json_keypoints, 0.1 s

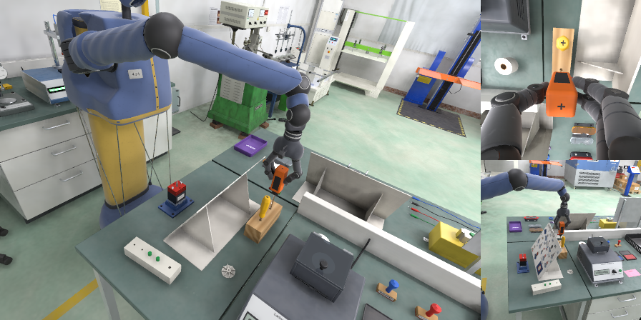R 981 -23 246, 1 0 -100, -100 -2 -1, 36, tips 0 -29 176, 15 29 178, -15 29 178. Base. Camera 1223 -786 826, -40 72 -57, 81 57 15
{"arm": {"points": [979.3, -23.4, 366.1, 1008.4, -22.7, 246.4, 952.8, -23.9, 245.8], "thumb": [0.0, -29.0, 175.8], "index": [15.2, 29.0, 178.0], "middle": [-15.2, 29.3, 177.6]}, "base": [0.0, 0.0, 0.000]}

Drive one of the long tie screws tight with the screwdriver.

{"arm": {"points": [979.3, -24.3, 414.4, 1000.6, -23.3, 294.6, 959.8, -25.8, 294.3], "thumb": [0.0, -1.5, 164.5], "index": [15.2, 5.1, 170.1], "middle": [-15.2, 7.4, 170.6]}}
